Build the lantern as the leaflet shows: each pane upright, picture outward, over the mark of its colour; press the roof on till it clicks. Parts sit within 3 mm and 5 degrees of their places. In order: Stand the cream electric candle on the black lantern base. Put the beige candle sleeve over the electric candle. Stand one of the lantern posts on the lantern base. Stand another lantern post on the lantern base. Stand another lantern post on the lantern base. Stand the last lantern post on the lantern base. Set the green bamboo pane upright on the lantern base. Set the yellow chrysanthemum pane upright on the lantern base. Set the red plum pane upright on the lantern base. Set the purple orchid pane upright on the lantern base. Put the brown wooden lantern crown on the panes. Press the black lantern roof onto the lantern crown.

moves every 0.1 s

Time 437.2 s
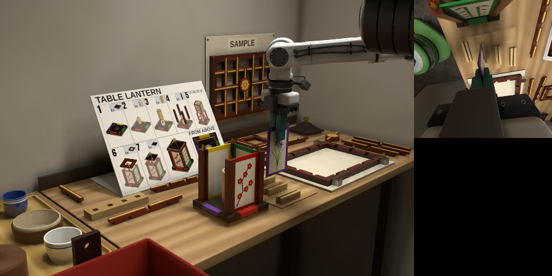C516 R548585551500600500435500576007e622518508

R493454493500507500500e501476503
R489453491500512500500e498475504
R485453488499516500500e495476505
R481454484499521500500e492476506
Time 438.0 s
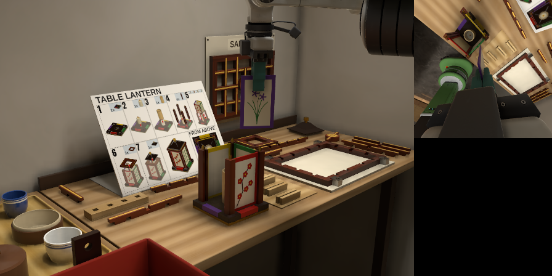C516 R531551537500600500489500599007e614497513

R460487466500544501500e470484511
R460499466500544500500e468489511
R462507468499542500500e468493510
R466513472499537501500
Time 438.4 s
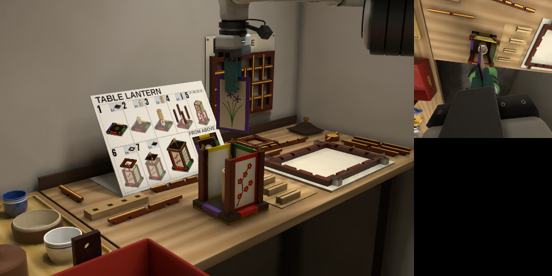C516 R513550522500600500556500583007e600492518

R472517476500531501500
R480519483500522500500
R488518490500514500500
R495510496
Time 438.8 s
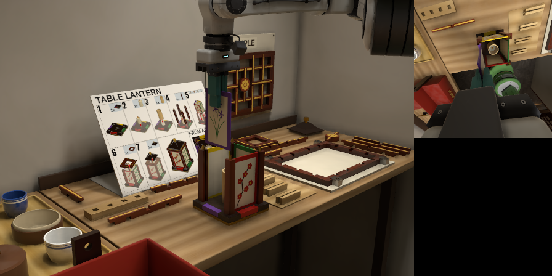C516 R505558516500600500577500564007e591495521

hold
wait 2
R500500500
R500501500
R500503500
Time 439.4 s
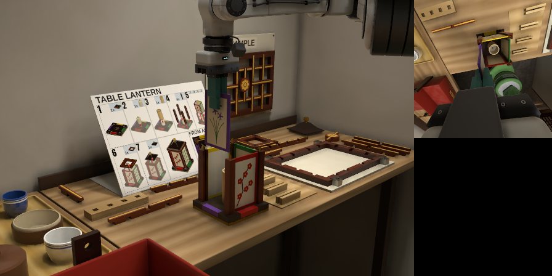C516 R505558516500600500577500564007e591496521

R500504500
R500505500
R500505500
R500505500
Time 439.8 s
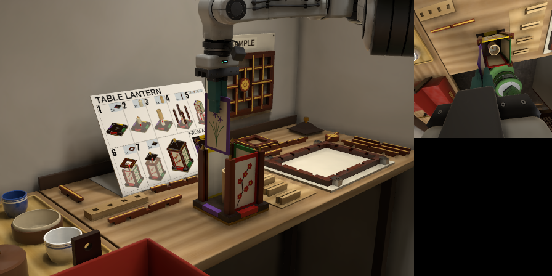C516 R505560516500600500577500564007e591497521

R500504500
R500504500
R500504500
R500505500
